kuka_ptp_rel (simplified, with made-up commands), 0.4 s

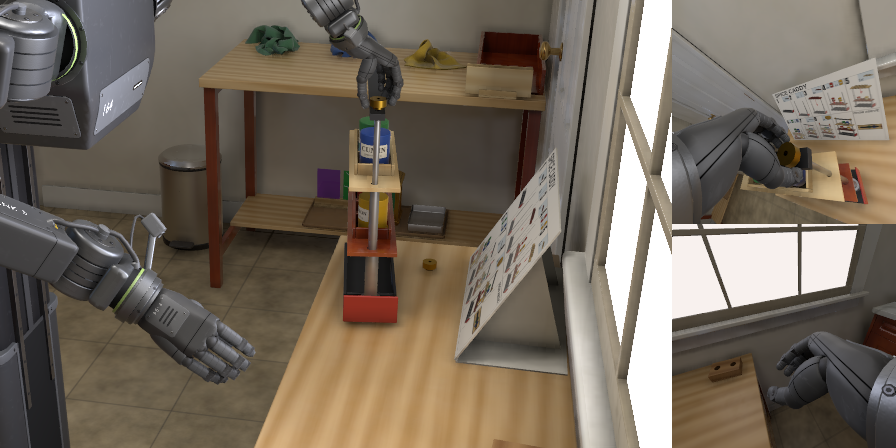R joints 75 102 -124 136 -25 -34 161, 371 -330 303, 46 54 -71, 77 -64 0, 24, tips 13 21 104, 18 58 106, 3 58 105, -11 58 103, -23 60 91. L joints 133 64 -140 131 59 -78 106, 455 309 423, 0 0 -100, -78 -62 0, 37, tips 13 -15 104, 18 -64 105, 3 -64 105, -10 -64 103, -23 -66 92. Torso joints 924. Base. Camera 633 -1278 889, -14 91 -40, 99 16 2

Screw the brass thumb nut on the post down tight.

L: GRIP(23.2)
L: SET_thumb({thumb_x 0.2, thumb_y -6.2, thumb_z 0.0})
L: SET_index({index_x 0.0, index_y 7.0, index_z 0.0})
L: SET_middle({middle_x 0.0, middle_y 6.2, middle_z 0.0})
L: SET_ring({ring_x 0.0, ring_y 7.3, ring_z 0.0})
L: SET_little({little_x 0.1, little_y 5.9, little_z 0.0})
